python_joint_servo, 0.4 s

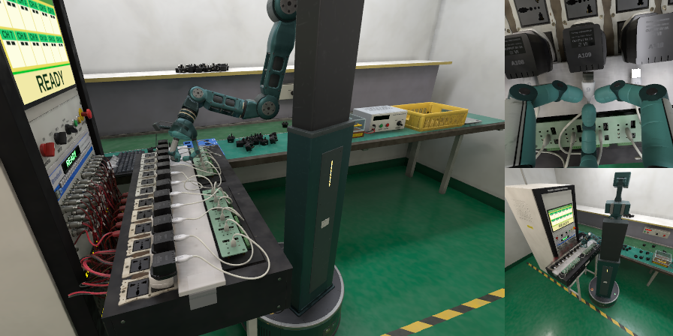R joints -62 5 103 36 -76 118, 211 390 158, 7 19 -98, 54 -84 -12, 16, tips 0 -18 137, 15 9 136, -13 7 135. Torso joints 791. Base. Camera -684 745 540, 72 -56 -41, -62 -79 -2
arm.servo_j([-1.085, 0.086, 1.795, 0.633, -1.324, 2.056])
arm.gripper.move(0.016)
arm.move_thumb(0.000, -0.018, 0.137)
arm.move_index(0.015, 0.009, 0.136)
arm.move_middle(-0.013, 0.007, 0.135)
torso.move(0.791)
base.move(0.000, 0.000, 0.000)

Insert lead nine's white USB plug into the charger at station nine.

arm.servo_j([-1.090, 0.092, 1.786, 0.627, -1.315, 2.052])
arm.gripper.move(0.012)
arm.move_thumb(0.000, -0.015, 0.135)
arm.move_index(0.012, 0.006, 0.135)
